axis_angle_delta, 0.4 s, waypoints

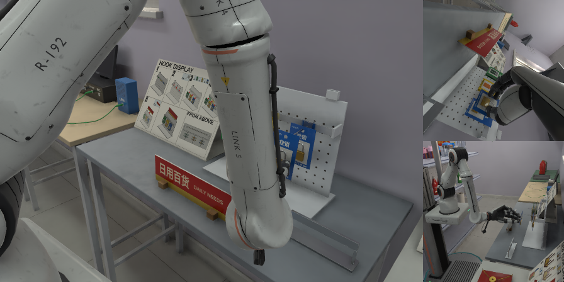R 633 -91 169, 98 -13 -13, 14 99 3, 26, tips 21 44 176, 33 90 177, 9 94 178, -14 61 80, -31 59 73. Base. Camera -4 -363 542, 73 53 -43, 59 -81 1

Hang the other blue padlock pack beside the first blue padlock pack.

position: 0.6 -0.1 0.0; rotation: 0.37 0.60 0.71 0.1; gripper: 1.1; thumb: 0.2 1.1 -0.3; index: -0.1 -0.4 -0.1; middle: 0.0 -0.7 -0.2; ring: 0.0 0.0 0.0; little: 0.1 0.0 0.0
base: 0.1 0.1 0.0
